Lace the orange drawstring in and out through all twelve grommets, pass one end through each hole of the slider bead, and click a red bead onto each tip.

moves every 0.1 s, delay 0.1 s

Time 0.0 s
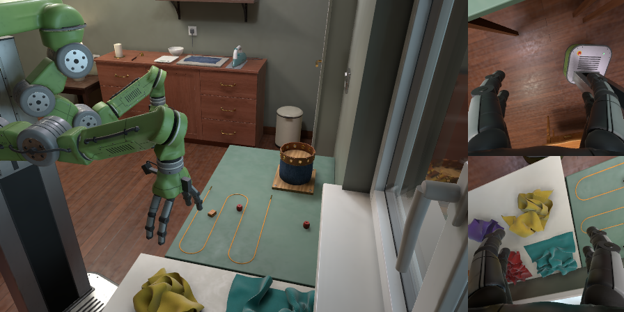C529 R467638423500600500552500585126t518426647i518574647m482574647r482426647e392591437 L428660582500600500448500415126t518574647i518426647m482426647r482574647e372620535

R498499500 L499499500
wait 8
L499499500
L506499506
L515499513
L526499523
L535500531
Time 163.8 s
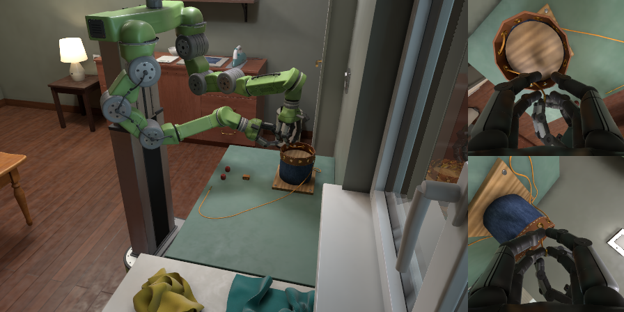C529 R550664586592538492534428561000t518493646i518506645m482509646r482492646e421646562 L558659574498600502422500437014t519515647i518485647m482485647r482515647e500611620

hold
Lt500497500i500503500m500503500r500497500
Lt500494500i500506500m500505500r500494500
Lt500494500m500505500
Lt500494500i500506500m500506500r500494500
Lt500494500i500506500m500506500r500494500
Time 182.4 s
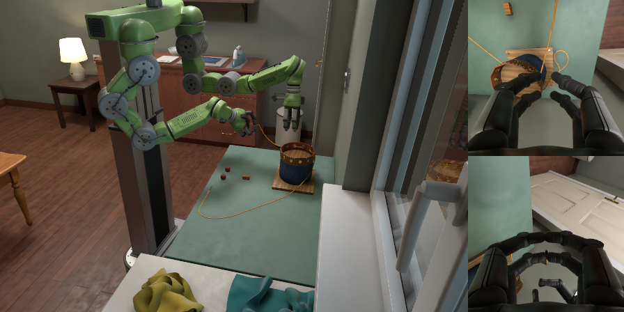C529 R525665618562559551504432574000t518492630i518506630m482508630r482493631e416647560 L565656598500598482538517591014t519515647i518485647m482485647r482515646e498621638

R505495480468484492500 L491501512496520496500
R506496482469483492500 L490501512495519496500
R506497483469483491500 L490502512495519496500
R506498485470482491500 L490502513496519495500
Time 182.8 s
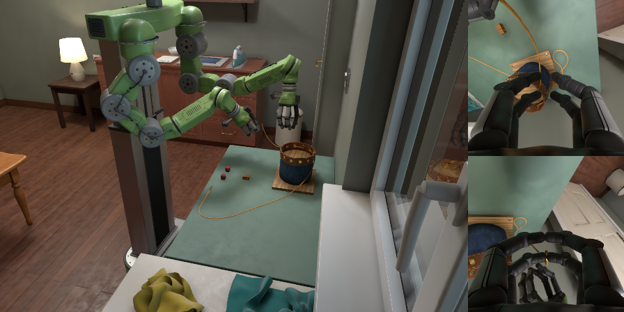C529 R528663609560572535479472594000t518492630i518506630m482508630r482493631e422645563 L562656603500597475563519575014t519515647i518485647m482485647r482515646e494625642

R507498487471482490500 L490502513496519495500e489505509
R508499488471482490500 L489502513496519495500
R508500489471482489500 L488502513496518495500
R509501491471482489500 L488502513496518494500
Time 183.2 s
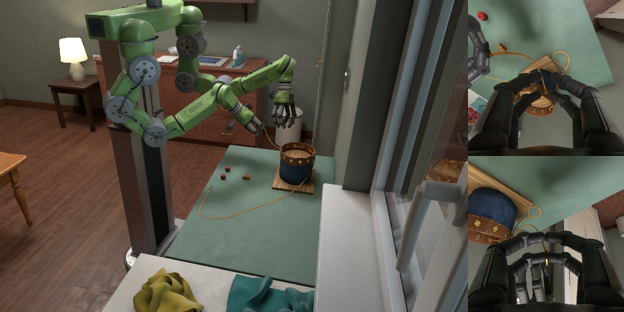C529 R531663603564575520454515588000t518492630i518506630m482508630r482493631e425645564 L558657608499595469582518554014t519515647i518485647m482485647r482515646e489628646

R509502494471483488500 L488503513495518493500
R510503496472484487500 L487503513495518493500
R510503497472484486500 L487503513496518494500
R510504498471485485500 L487503513496517494500
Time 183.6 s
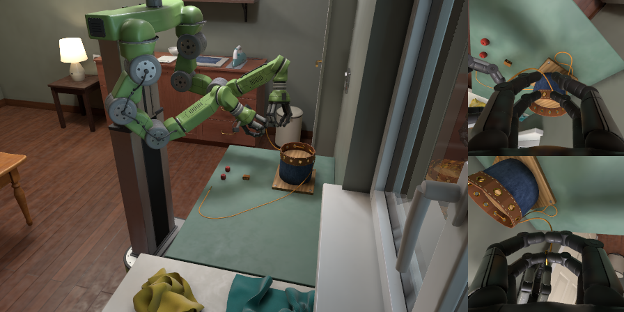C529 R536664600572569507442555560000t518492630i518506630m482508630r482493631e425648564 L553658613500593463595512530014t519515647i518485647m482485647r482515646e484632650

R510505500470487484500 L488504512496516494500e488504507
R510505501470489484500 L489505510497514494500
R511505503470490483500 L491505508497512495500
R511506504471492483500 L492506505498509496500
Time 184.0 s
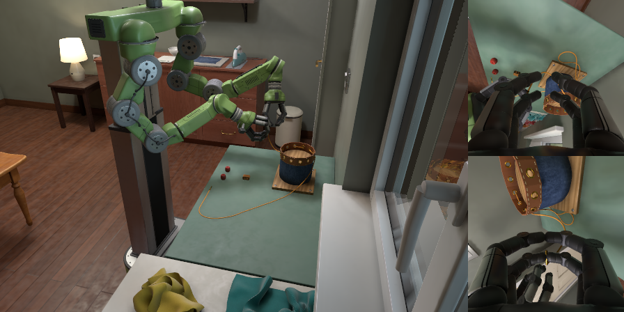C529 R541665599585553496448584519000t518492630i518506630m482508630r482493631e424652564 L548660618499591458600504508014t519515647i518485647m482485647r482515646e479634652

R510507505474494484500 L494508501499506498500e493503502
R508506504478495487500e500507499 L497509498499503499500e495502500
R506504503484497490500 L498510496
R503502502490498493500 L498508496500501500500
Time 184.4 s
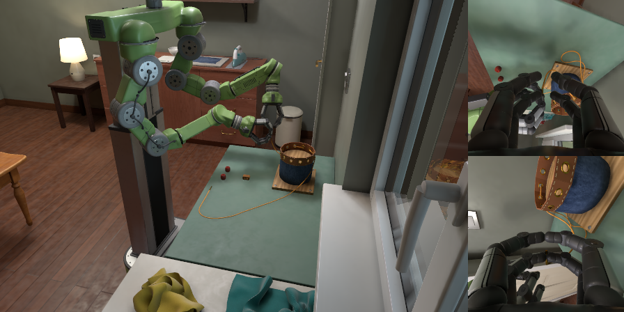C529 R546667601594531489467592481000t518492630i518506630m482508630r482493631e423656564 L546663619499590456600500498014t519515647i518485647m482485647r482515646e476636653

R501501501
L499501499
R499499499499500500500
hold
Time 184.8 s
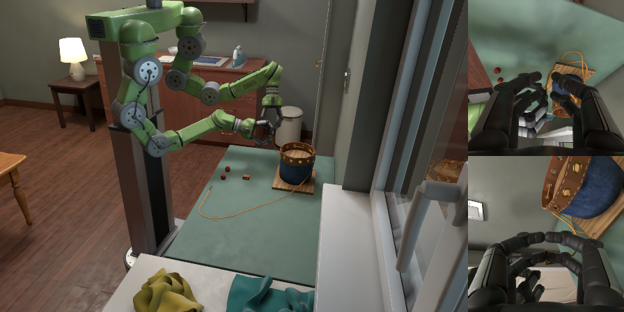C529 R547668601596525488473592472000t518492630i518506630m482508630r482493631e424657564 L546666618498590456600500497014t519515647i518485647m482485647r482515646e476637653

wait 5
L499499499
hold
hold
hold
L498504498497499500500
L497509496494499500500
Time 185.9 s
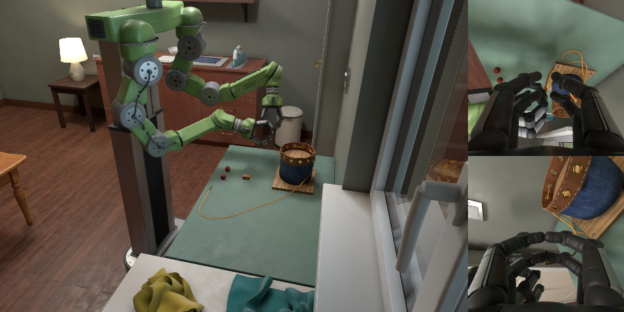C529 R547668601596525488473592471000t518492630i518506630m482508630r482493631e424657564 L546666618498590456600500497014t519515647i518485647m482485647r482515646e476637653

L497511495494499500500
L499509495496499499500
L499508495
L499507495
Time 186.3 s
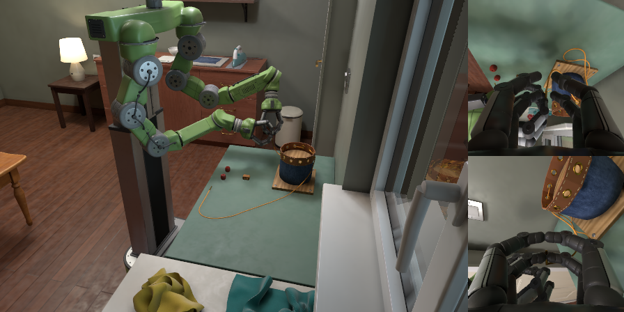C529 R547668601596525488473592471000t518492630i518506630m482508630r482493631e424657564 L546670616500586450600500499014t519515647i518485647m482485647r482515646e474641654

L498505496
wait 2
L499499500
Lt500496500i500503500m500503500r500498500
Lt500494500i500505500m500506500r500495500
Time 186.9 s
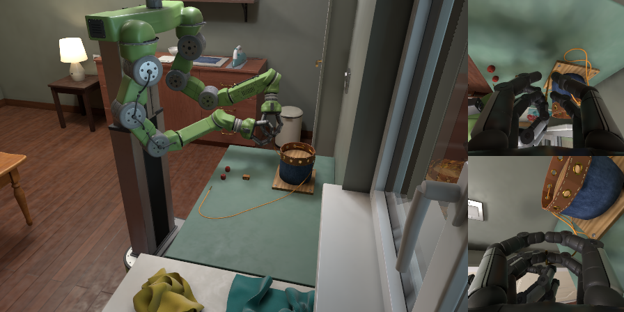C529 R547668601596525488473592471000t518492630i518506630m482508630r482493631e424657564 L546672615500586450600500499014t519515647i518485647m482485647r482515646e473643653

Lt500494500
Lt500494500i500505500m500506500r500495500
Lt500494500i500505500m500506500r500495500
Li500505500m500506500r500495500
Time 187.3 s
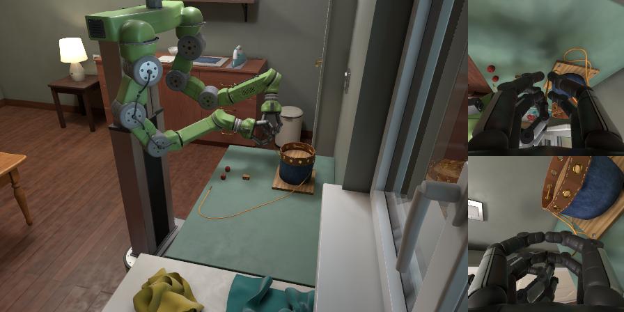C529 R547668601596525488473592471000t518492630i518506630m482508630r482493631e424657564 L546672615500586450600500499002t519509647i518490647m482490647r482511647e474643653

Lt500495500i500505500m500501500r500500499
R499499499 Lt500494499i500506499m500501499r500500499
Li500507499
Li500506498m500506498r500496499
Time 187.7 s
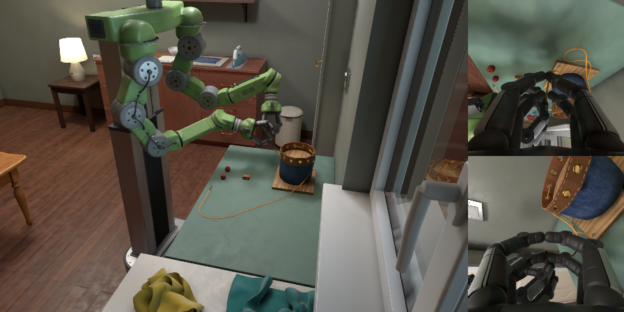C529 R547668601596525488473592471000t518492630i518506630m482508630r482493631e424657564 L546672615500586450600500499000t519505648i518492648m482492648r482511647e474643653

Lt500492496i500511495m500511496r500490497
Lt500488494i500516492m500516493r500486494
Lt500487493i500517491m500517492r500485493
Lt500488494
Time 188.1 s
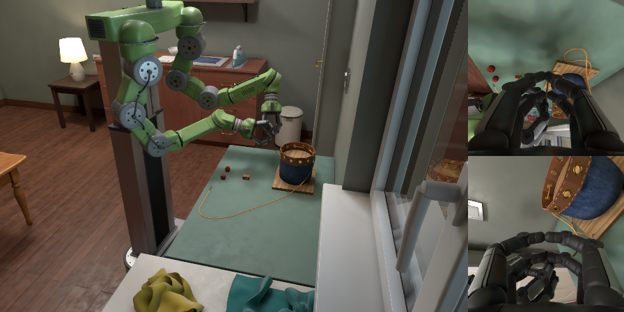C529 R547668601596525488473592471000t518492630i518506630m482508630r482493631e424657564 L546672615500586450600500499000t519504648i518493648m482494647r482510647e474643653

hold
Rt500499500i500501500m500499499r500501499
Rt500496501i500505501m500503500r500496500
R498500500500500499500t500494501i500509501m500506500r500493500
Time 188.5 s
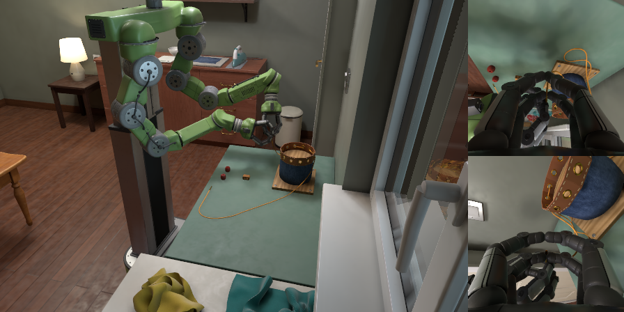C529 R547668601596525488473592471000t518492630i518506630m482508630r482493631e424657564 L546672615500586450600500499000t519503647i518493648m482494647r482509647e474643653

Rt500494500m500507500r500493500 Lm500515493
R499499500
hold
hold
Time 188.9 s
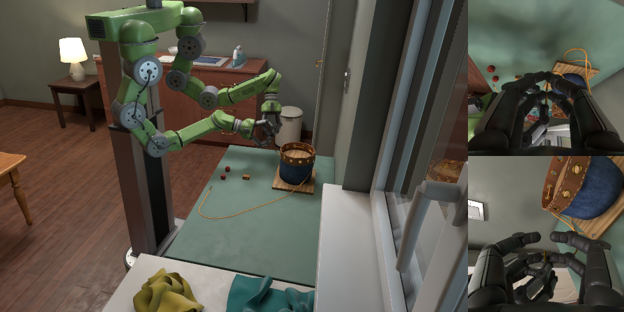C529 R547668601596524488474592471013t518485630i518514631m482514630r482486630e423657564 L546672615500586450600500499000t519503647i518493648m482494647r482509646e474643653

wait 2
R498499499
R494497496
R489493493
R488487492500500501500
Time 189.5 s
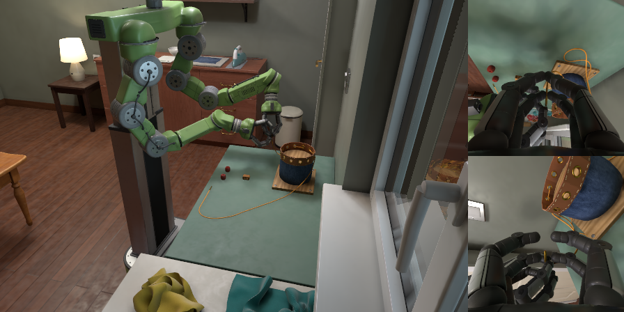C529 R546667600596524488474592471014t518485630i518515631m482515630r482485631e423657563 L546672615500586450600500499000t519503647i518493648m482494647r482509647e474643653

R490482493500500502500
R494479496500500501500
R497480498500500499500
R499487500
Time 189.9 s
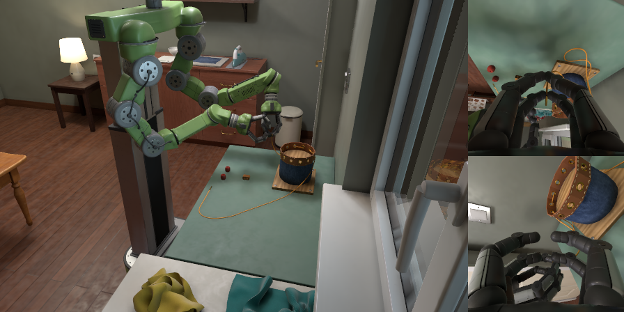C529 R542660598596525488472592471014t518485630i518515631m482515630r482485631e420655561 L546672615500586450600500499000t519503647i518493648m482494647r482509647e474643653

R499494500
hold
hold
Rt500500501m500500501
Rt500496505i500505504m500504505r500495505
